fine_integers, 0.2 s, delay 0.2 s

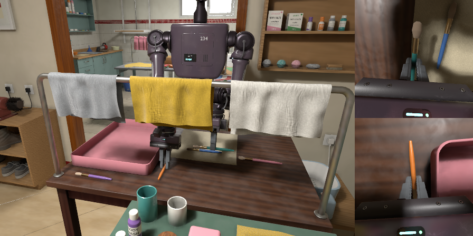R 606 -38 15, 21 0 -98, 1 -100 0, 10. L 502 134 62, 20 0 -98, -98 2 -20, 10. Base. Camera 1380 200 510, -91 -22 -35, -24 97 0
60633,-3827,1534,-31234,-150,-3267,1039,50154,13393,6226,-20926,21350,-2083,1034,0,0,0

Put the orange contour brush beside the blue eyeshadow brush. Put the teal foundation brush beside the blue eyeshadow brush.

60662,-3798,1538,-31236,-155,-3279,847,43934,10381,6031,-20169,20563,-3351,823,1,-1,0
